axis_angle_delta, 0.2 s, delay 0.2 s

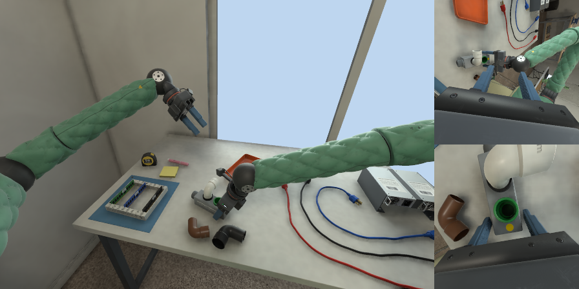R 634 72 22, 17 37 -91, 91 -42 0, 68. L 730 168 306, -24 -70 -67, -45 -53 72, 54. Camera 154 16 573, 86 13 -49, 15 -99 0

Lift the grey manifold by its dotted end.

right position: 0.0 0.0 0.0; gripper: 2.8
left position: 0.0 0.0 0.0
